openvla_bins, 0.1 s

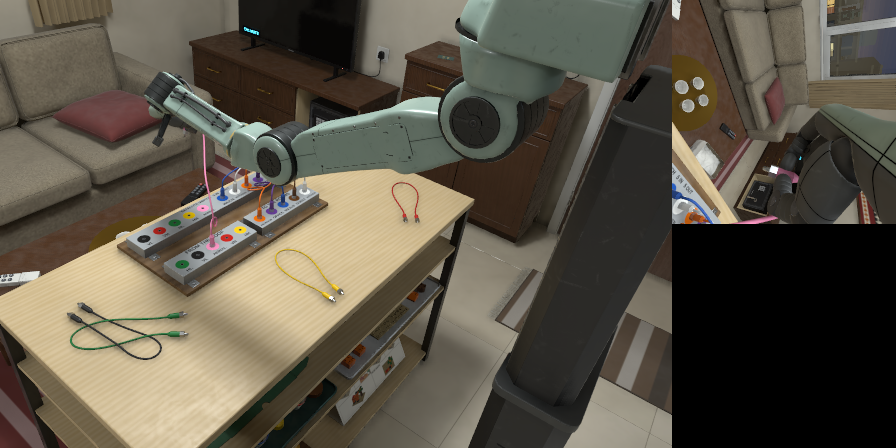R -386 -254 1397, 37 25 90, -80 -40 44, 0, tips 23 42 129, 25 66 130, 8 55 75, -13 52 67. Base. Camera 931, 9 -81 -58

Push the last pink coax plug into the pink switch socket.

128 128 128 128 128 128 1 128 125 130 127 130 130 128 128 128 128 128 128 128 128 128
